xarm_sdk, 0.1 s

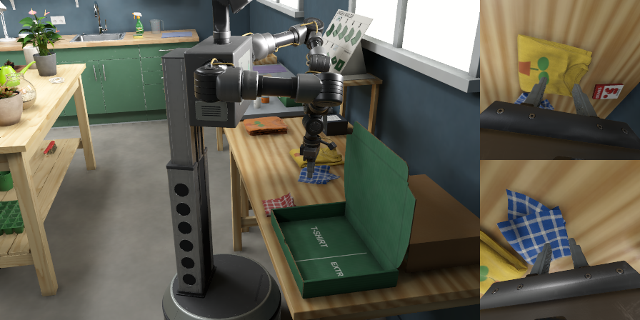R 396 7 862, 0 3 -100, -12 -99 -3, 34. L 409 271 951, 9 -11 -99, 94 34 5, 51. Base. Camera 459 -1657 1658, -19 89 -41, 98 20 -2
right.set_servo_cartesian([395.5, 7.0, 861.5, -178.4, 0.0, -7.0])
right.set_gripper_position(266)
left.set_servo_cartesian([409.5, 270.9, 950.7, 177.3, 7.9, 109.6])
left.set_gripper_position(390)
base.move(0.0, 0.0, 0.0)

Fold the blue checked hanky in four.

right.set_servo_cartesian([395.7, 7.3, 860.3, -178.4, -0.1, -7.1])
left.set_servo_cartesian([409.5, 271.1, 950.7, 177.4, 7.9, 109.6])
base.move(-0.2, 0.0, 0.0)
